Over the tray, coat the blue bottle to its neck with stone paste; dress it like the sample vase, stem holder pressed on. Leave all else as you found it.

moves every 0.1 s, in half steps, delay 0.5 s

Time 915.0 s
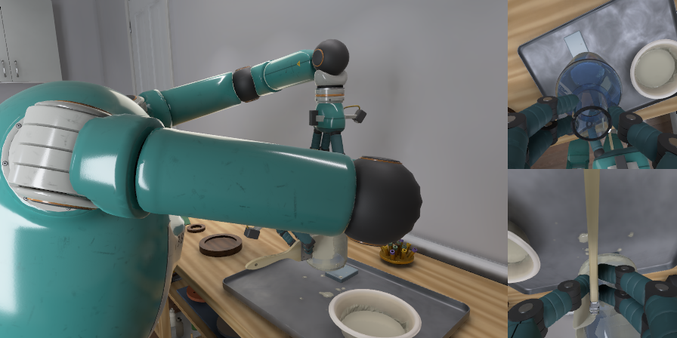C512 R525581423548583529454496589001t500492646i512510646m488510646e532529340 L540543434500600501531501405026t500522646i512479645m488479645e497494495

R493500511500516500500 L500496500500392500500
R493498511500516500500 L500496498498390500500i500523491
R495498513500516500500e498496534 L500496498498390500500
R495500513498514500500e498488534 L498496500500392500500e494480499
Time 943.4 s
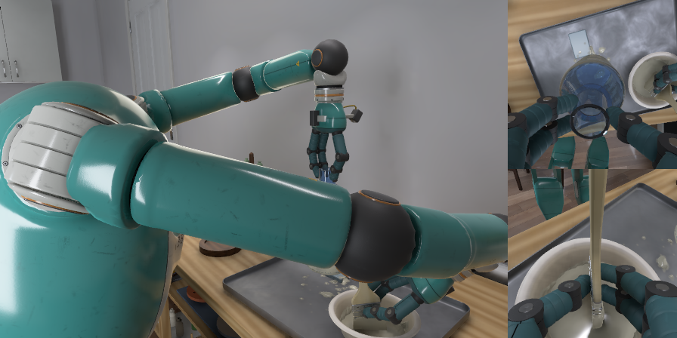C512 R550596389429566525515479597001t500493645i512511646m488511646e530538338 L540543434500600500537500407026t500521645i512479646m488478646e497494495

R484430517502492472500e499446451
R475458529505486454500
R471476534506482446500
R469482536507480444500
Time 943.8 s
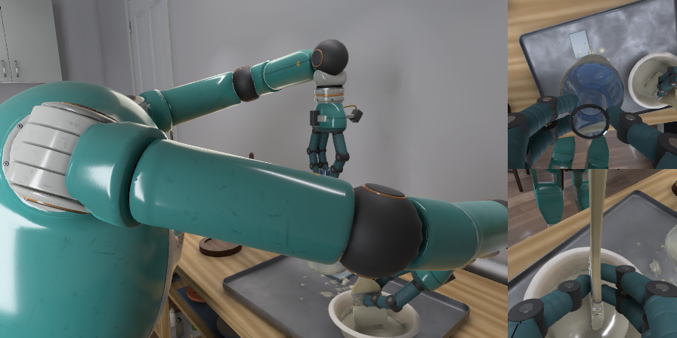C512 R550589389429566525515479597001t500493645i512511646m488511646e530536335 L540543434500600500537500407026t500521645i512479646m488478646e497494495

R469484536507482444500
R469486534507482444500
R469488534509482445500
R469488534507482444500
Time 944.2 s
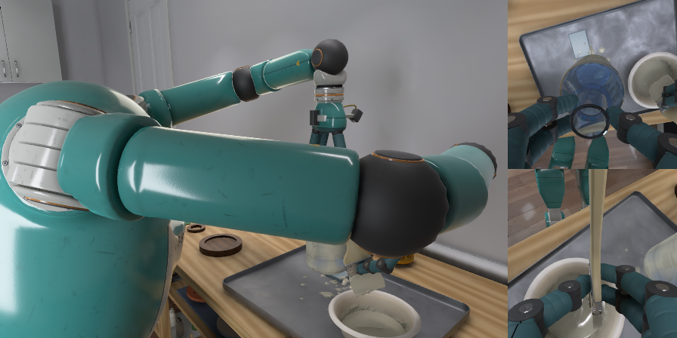C512 R547576394446581523502475597001t500493645i512511646m488511646e530525325 L540543434500600500537500407026t500521645i512479646m488478646e497494495

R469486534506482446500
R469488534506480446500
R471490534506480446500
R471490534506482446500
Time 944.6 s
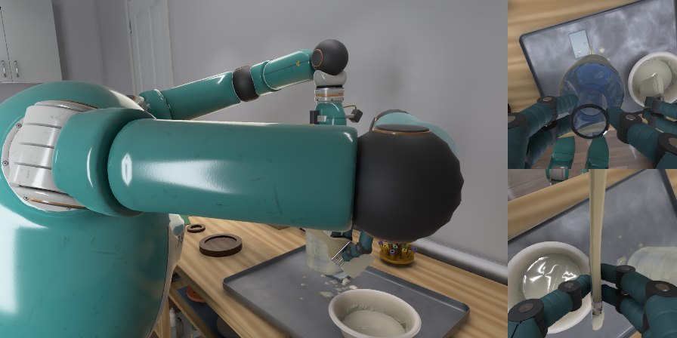C512 R541573402481596522477474594001t500493645i512511646m488511646e529519319 L540543434500600500537500407026t500521645i512479646m488478646e497494495

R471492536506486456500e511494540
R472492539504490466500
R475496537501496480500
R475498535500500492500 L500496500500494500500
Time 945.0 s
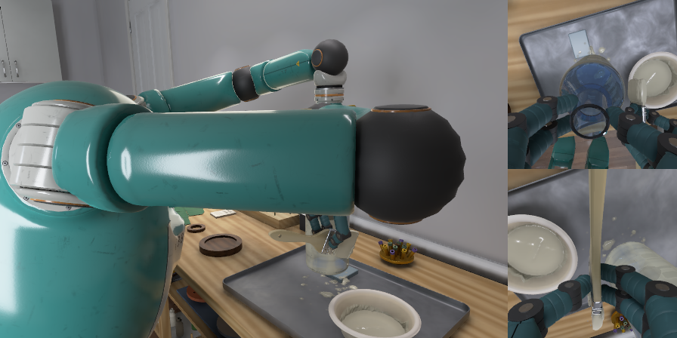C512 R535570409517595527455483588001t500493645i512511646m488511646e529515319 L540543434500600500537500407026t500521645i512479646m488478646e497494495

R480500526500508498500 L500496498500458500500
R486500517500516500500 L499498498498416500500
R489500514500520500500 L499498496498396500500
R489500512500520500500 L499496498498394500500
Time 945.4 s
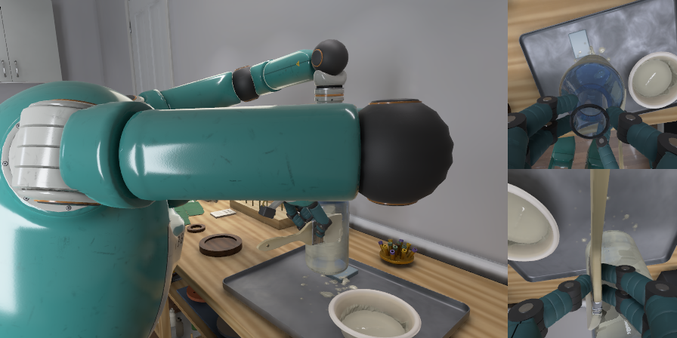C512 R530569417542585533444496582001t500493645i512511646m488511646e531514327 L540543434500600501537500407026t500521645i512479646m488478646e497494495

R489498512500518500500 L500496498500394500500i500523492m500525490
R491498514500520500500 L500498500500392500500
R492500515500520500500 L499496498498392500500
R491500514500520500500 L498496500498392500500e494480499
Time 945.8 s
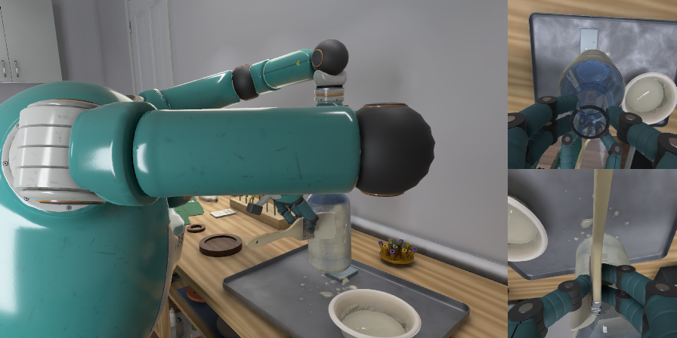C512 R526569422546584529451497587001t500493645i512511646m488510646e533515338 L540543434500600501571500429026t500521645i512479645m488478647e497493495

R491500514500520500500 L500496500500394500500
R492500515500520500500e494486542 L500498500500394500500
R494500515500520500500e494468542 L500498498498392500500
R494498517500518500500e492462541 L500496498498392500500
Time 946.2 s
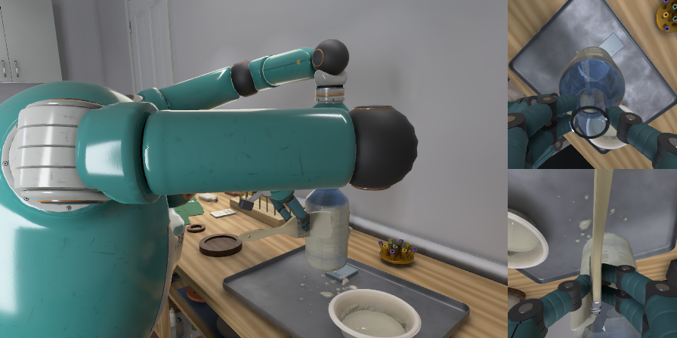C512 R524568425550584522464496593001t500493645i512511646m488510646e533516347 L540543434500600501600500501026t500521645i512479645m488478647e496490495

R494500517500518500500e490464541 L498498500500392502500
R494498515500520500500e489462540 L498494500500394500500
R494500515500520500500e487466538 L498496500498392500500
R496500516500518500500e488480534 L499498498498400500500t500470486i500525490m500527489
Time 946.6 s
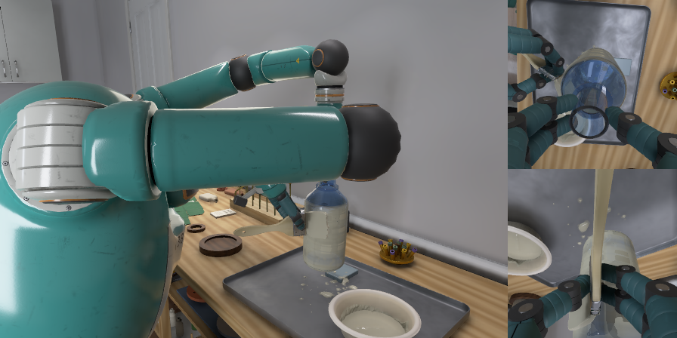C512 R523568427552584514479496598001t500492645i512511646m488510646e532516356 L540543434500600501570499571026t500521645i512478646m488477647e495487494

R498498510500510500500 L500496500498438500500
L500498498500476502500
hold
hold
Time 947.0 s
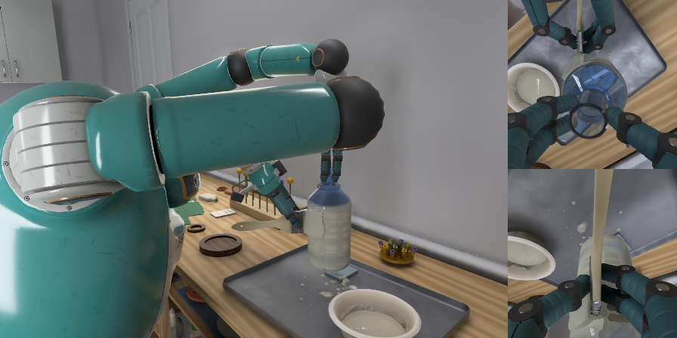C512 R522569430554584506494496600001t500492645i512511646m488510646e531508365 L540543434500600501498499600026t500520645i512478647m488477647e494483493

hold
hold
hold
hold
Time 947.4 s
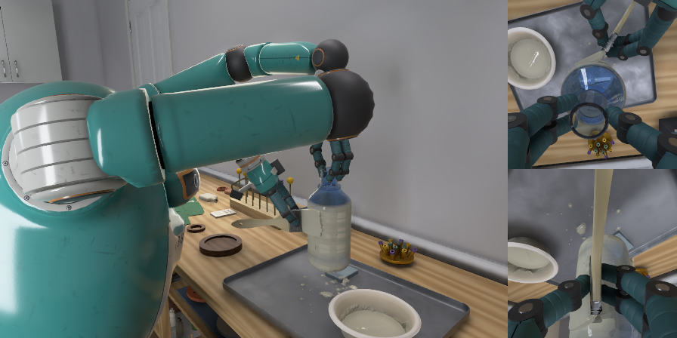C512 R521568432554584503501496600001t500493645i512511646m488510646e529505369 L540543434500600500461500592026t500521645i512478647m488477647e493481493

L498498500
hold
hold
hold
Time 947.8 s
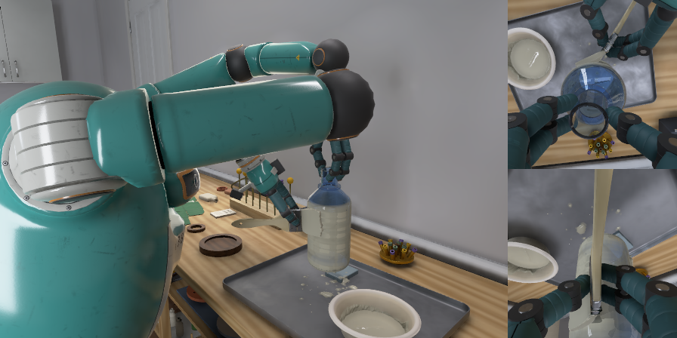C512 R521568432554584503501496600001t500493645i512511646m488510646e529505369 L540543434500600500461500592026t500521645i512478647m488477647e493481493

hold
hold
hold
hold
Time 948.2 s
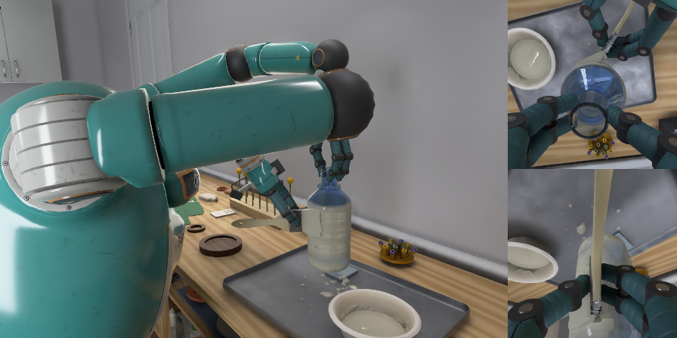C512 R521568432554584503501496600001t500493645i512511646m488510646e529505369 L540543434500600500461500592026t500521645i512478647m488477647e493481493

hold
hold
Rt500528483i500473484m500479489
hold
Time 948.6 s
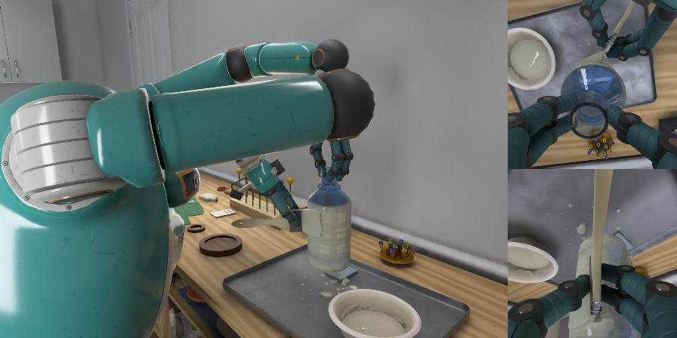C512 R521568432554584503501496600001t500493645i512511646m488510646e529505369 L540543434500600500461500592026t500521645i512478647m488477647e493481493

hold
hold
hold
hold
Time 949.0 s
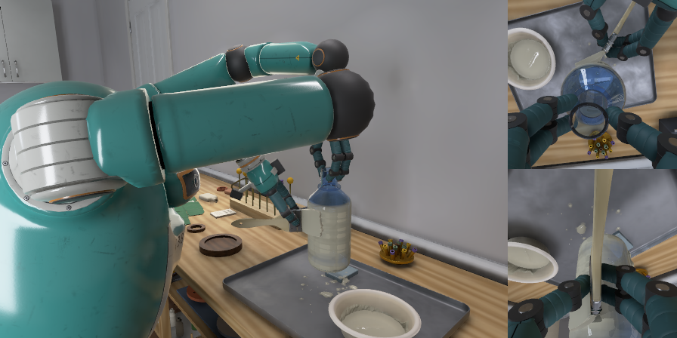C512 R521568432554584503501496600001t500493645i512511646m488510646e529505369 L540543434500600500461500592026t500521645i512478647m488477647e493481493

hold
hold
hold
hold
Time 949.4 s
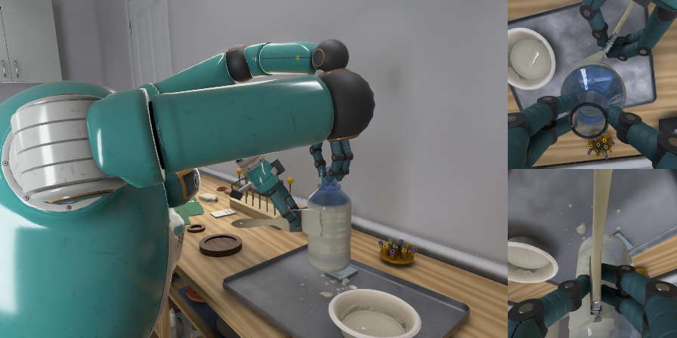C512 R521568432554584503501496600001t500492645i512511646m488510646e529505369 L540543434500600500461500592026t500521645i512478647m488477647e493481493

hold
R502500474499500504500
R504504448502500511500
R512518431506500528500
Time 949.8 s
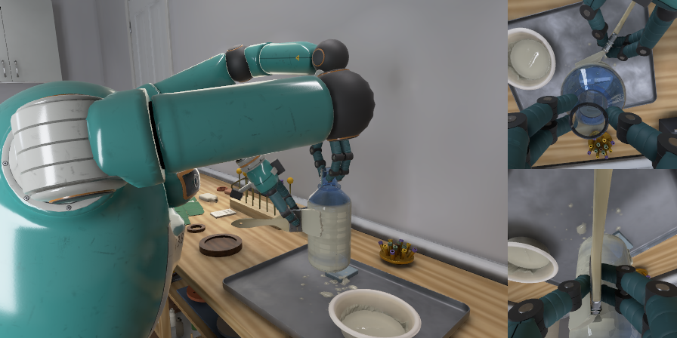C512 R521568432554584503501496600001t500492645i512511646m488510646e529505369 L540543434500600500461500592026t500521645i512478647m488477647e493481493

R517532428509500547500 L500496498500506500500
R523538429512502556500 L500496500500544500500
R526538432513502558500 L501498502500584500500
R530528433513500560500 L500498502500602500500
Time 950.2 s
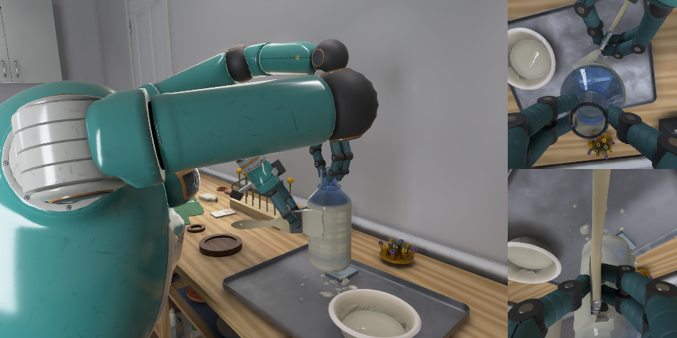C512 R521568429553585503501496600001t500492645i512511646m488510646e529505367 L540543434500600500461500592026t500521645i512479647m488477647e493481493

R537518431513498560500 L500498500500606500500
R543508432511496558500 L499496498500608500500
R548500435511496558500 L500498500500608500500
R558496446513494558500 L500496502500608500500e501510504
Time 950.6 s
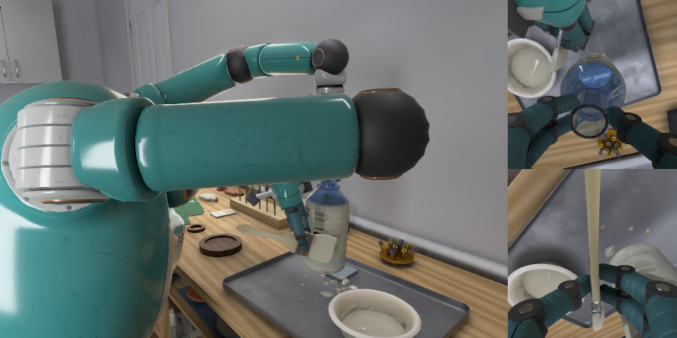C512 R525575414521597509505490599001t500493645i512511646m488511646e533512341 L540543434500600500482500598026t500521645i512479646m488478647e493481493

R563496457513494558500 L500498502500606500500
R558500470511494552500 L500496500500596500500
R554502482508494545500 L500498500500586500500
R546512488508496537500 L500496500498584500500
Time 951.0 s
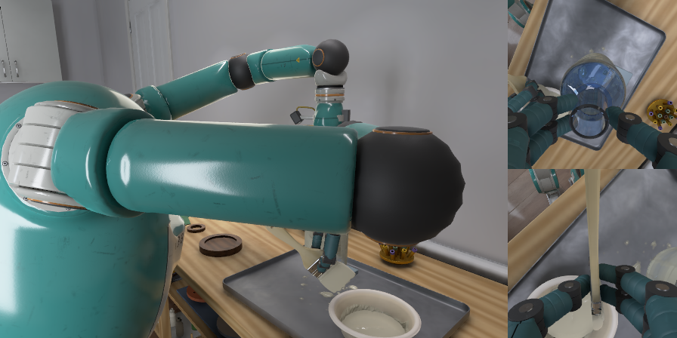C512 R532579399478596518509484598001t500493645i512511646m488511646e529519318 L540543434500600500557500582026t500521645i512479646m488478647e495486494

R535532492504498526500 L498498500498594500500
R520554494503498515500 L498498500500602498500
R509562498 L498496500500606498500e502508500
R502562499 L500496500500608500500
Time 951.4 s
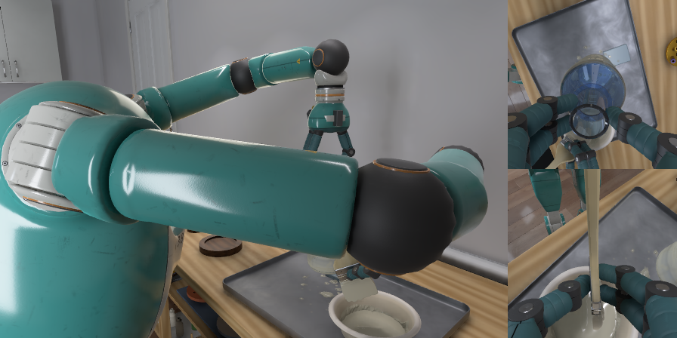C512 R544578391441577524514480597001t500493645i512511646m488511646e529526320 L540543434499600501598500522026t500521645i512479646m488478647e496489494

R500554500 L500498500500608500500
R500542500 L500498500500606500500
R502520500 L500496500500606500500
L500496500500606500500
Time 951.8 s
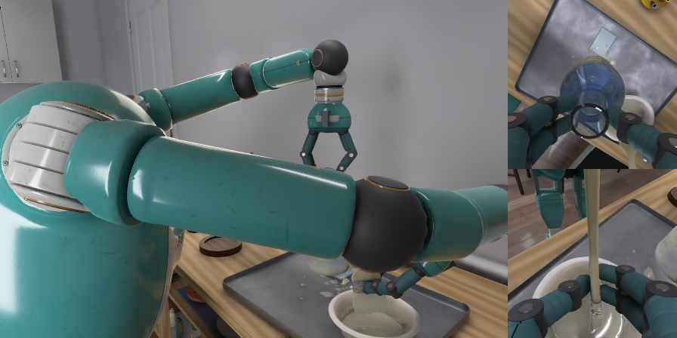C512 R550586389428565525515479597001t500493645i512511646m488511646e531533334 L540543434500600500588500453026t500521645i512479646m488478647e497492495

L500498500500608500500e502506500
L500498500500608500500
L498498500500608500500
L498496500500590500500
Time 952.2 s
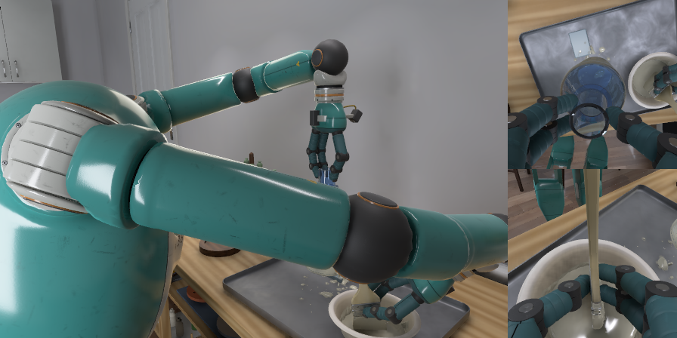C512 R550596389429565525515479597001t500493645i512511646m488511646e529539338 L540543434500600500529500404026t500521645i512479646m488478647e497495495

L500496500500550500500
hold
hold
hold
